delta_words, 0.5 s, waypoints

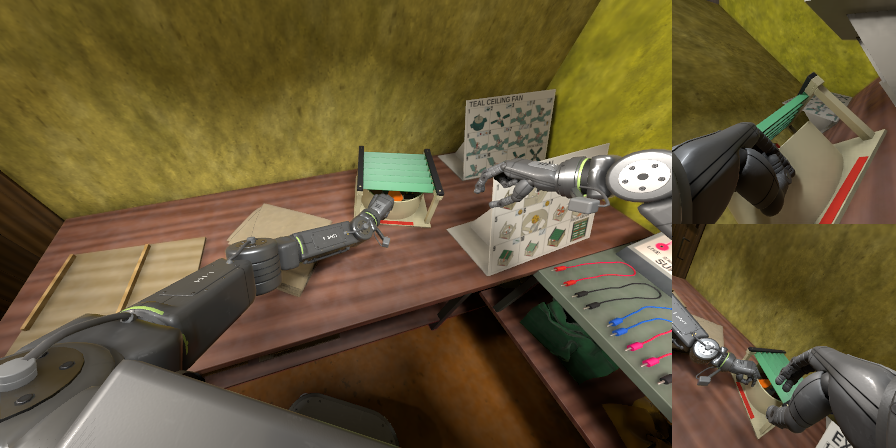R 313 326 365, -27 94 20, -47 -31 82, 25, tips 13 20 104, 20 58 105, 6 58 105, -9 34 55, -18 33 50. L 180 554 558, 41 70 58, -42 71 -56, 0, tips 18 -37 67, 15 -38 103, 5 -37 62, -8 -34 55, -19 -32 50. Base. Head 14 49. Camera 1417, 0 75 66, 100 0 0

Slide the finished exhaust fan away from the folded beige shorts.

R right 1 down 1 away 2 tipaway 0 open 1t500500500i500500500m500500500r500500500l499500499 L right 2 down 4 away 7 tipaway 0t501499501i497489504m500501501r500500500l500500500 B500500500 E499500
